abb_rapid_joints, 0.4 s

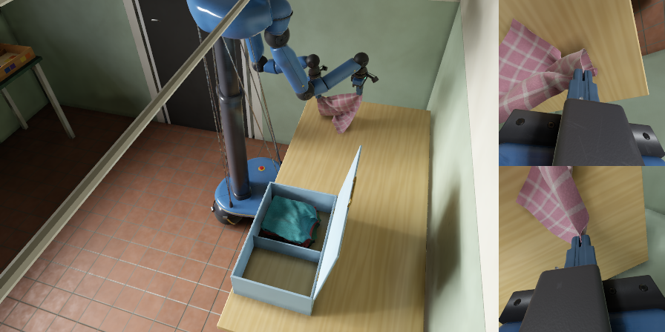R joints 1 18 98 7 -106 -127, 566 -202 225, 17 11 -98, 77 61 20, 2. L joints -42 3 105 -2 -98 -124, 392 -54 158, 16 -10 -98, -24 96 -14, 2. Torso joints 787. Base. Camera -509 -1739 1469, 18 69 -70, 95 -32 -7
T_ROB_R: MoveAbsJ [1.3,17.9,98.2,6.8,-106.4,-127.3], vmax, fine, tool0;
T_ROB_R: g_MoveTo 1.6;
T_ROB_L: MoveAbsJ [-41.7,3.4,105.3,-1.6,-98.0,-123.9], vmax, fine, tool0;
T_ROB_L: g_MoveTo 1.7;
Set_torso [786.9];
Set_base [0.0,0.0,0.0];

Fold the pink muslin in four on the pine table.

T_ROB_R: MoveAbsJ [-1.0,24.9,95.4,9.0,-109.2,-128.2], vmax, fine, tool0;
T_ROB_R: g_MoveTo 0.1;
T_ROB_L: MoveAbsJ [-36.1,1.3,117.9,-0.8,-103.6,-142.2], vmax, fine, tool0;
T_ROB_L: g_MoveTo 0.6;
Set_base [0.0,-0.1,0.0];
